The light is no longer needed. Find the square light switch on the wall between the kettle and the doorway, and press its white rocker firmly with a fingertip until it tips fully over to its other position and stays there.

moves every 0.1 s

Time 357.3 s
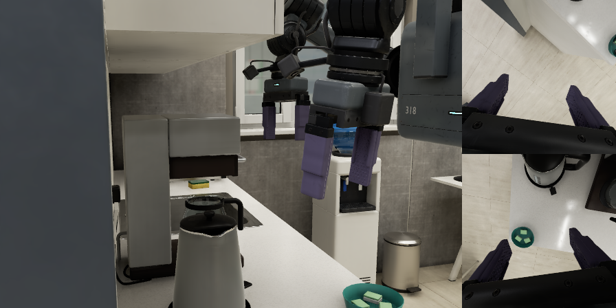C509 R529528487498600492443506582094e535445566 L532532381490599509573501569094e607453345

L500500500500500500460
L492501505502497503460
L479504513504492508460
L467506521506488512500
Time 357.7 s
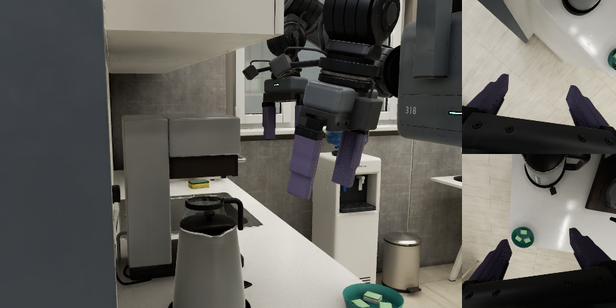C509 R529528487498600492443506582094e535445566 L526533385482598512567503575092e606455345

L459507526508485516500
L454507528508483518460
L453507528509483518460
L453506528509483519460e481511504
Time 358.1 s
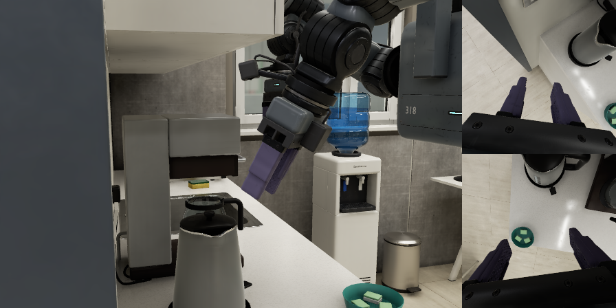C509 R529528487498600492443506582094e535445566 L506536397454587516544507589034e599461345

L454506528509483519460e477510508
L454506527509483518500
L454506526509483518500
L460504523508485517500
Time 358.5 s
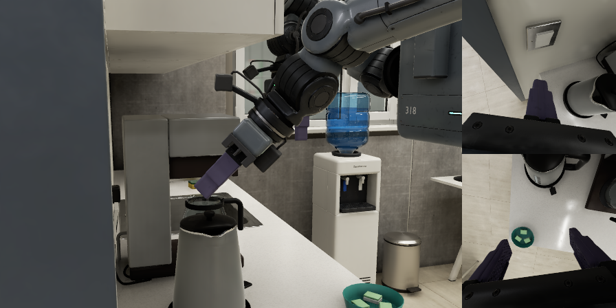C509 R529528487498600492443506582094e535445566 L485539409429570511518503598000e587466350

L469503519506488513500
L481502511504492508500
L492501505
hold
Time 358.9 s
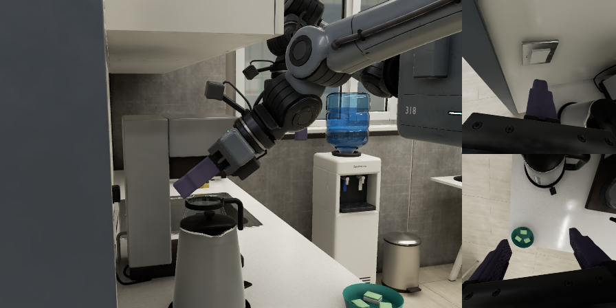C509 R529528487498600492443506582094e535445566 L479540413422562507508500600000e580470354

L500500500500500501500
hold
hold
L494505502
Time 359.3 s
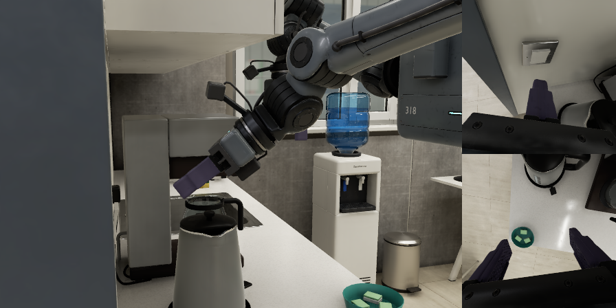C509 R529528487498600492443506582094e535445566 L479540413421561507508500600000e580470354

L484513505
L476518508e480508516
L471520508e477509520
L472517505
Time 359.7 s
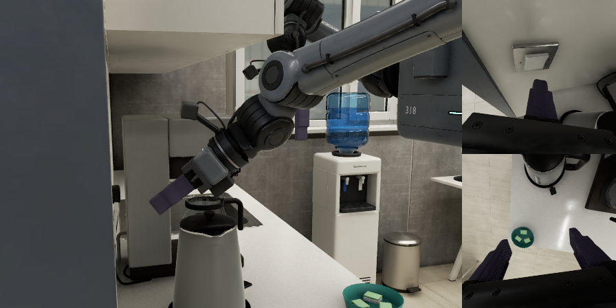C509 R528528487498600492443506582094e535445566 L467548416422562507508500600000e572474360

L475512502
L479507500
L483503499
L486502498
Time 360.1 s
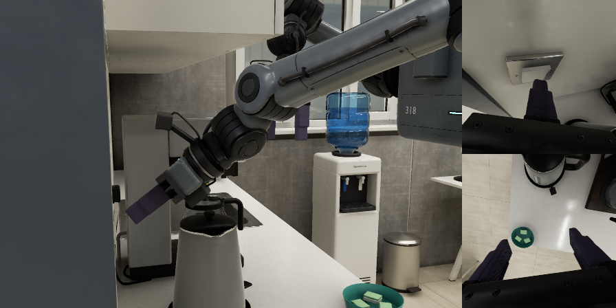C509 R529528487498600492443506582094e534445566 L458551416421562507508500600000e566477365

L488501497
L490500498
L491500497
L491500497
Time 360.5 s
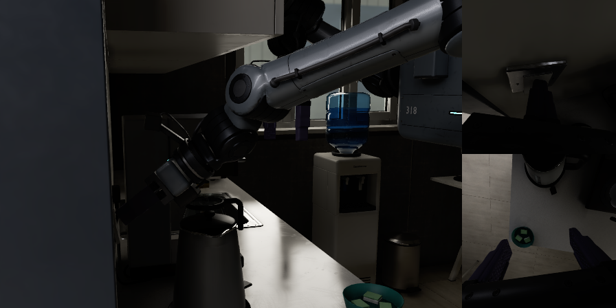C509 R529529487498600492443506582094e535445566 L455551415422562507509500600000e565478367

L494500498
hold
hold
L505499501
L518497503499500500540
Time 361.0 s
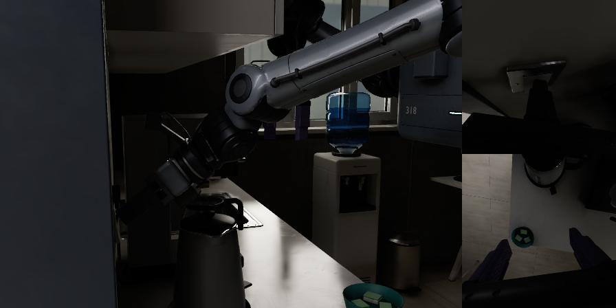C509 R529528487498600492443506582094e535446566 L456551415421561507508500600000e565478367

L533492503499500500540
L541486501500500500540e520486480
L542482499500500500540e523483480
L539481497500500500540e523484482
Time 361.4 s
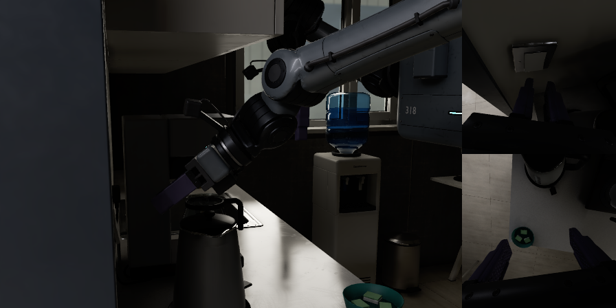C509 R528528487498600492443506582094e535446566 L472545416421561506509501600028e574473359

L531485497500500499540
L521489498500500499540
L510494500500500500537
L503498500
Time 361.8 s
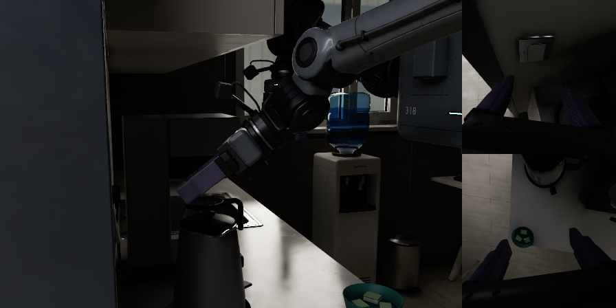C509 R529528487498600492443506582094e535446566 L482540415421561506509500600085e580469354

hold
hold
hold
hold
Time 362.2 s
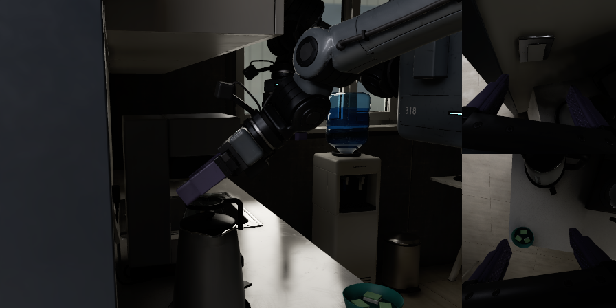C509 R529528487498600492443506582094e535446566 L482540415421562506508500600094e580469354

hold
hold
hold
hold
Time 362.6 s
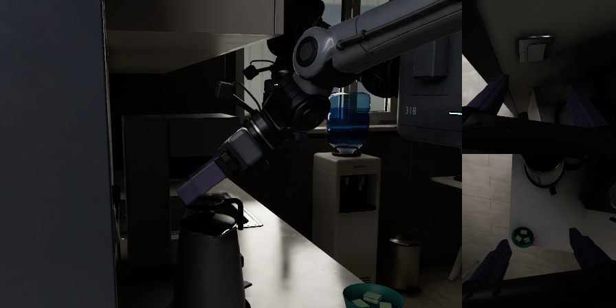C509 R529528487498600492443506582094e535446566 L482540415421562506509500600094e580469354

done
